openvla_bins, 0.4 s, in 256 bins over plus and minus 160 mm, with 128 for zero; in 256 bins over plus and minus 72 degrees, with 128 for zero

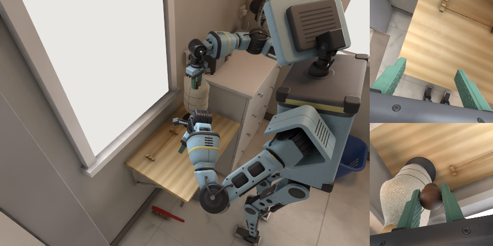R 61 -199 1250, 1 69 72, -70 52 -49, 30. L 1 97 1100, -30 55 78, 43 -65 63, 78. Base. Camera 1865, 0 -69 -72

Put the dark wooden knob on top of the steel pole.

119 66 127 127 115 116 35 128 128 128 128 128 128 180 128 128 128
